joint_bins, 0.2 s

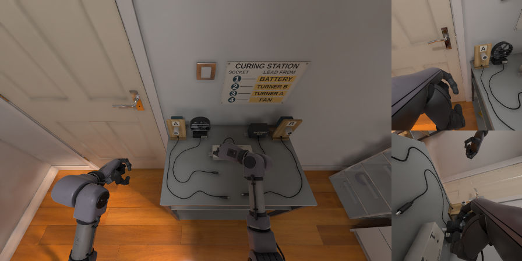R joints 16 -2 95 43 -69 -93, 603 -131 907, 64 10 -76, 11 97 21, 1, tips 15 34 108, 22 55 109, 5 45 63, -12 43 56, -28 41 50. L joints 0 19 129 25 -88 40, 455 276 979, 3 -41 -91, -96 -27 9, 11, tips 16 -28 108, 22 -64 109, 5 -44 74, -11 -40 66, -27 -38 60. Torso joints 580. Base. Head 0 54. Camera 233 0 1603, 58 0 -81, 0 -100 0

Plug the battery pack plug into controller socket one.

124 130 125 139 146 112 0 128 128 128 128 128 128 128 128 128 128 128 128 128 128 128 128 128 128 128 128 128 29 128 128 128 128 128 128 128 128 128 128 128 128 128 128 128 128 128 128 128 128 128
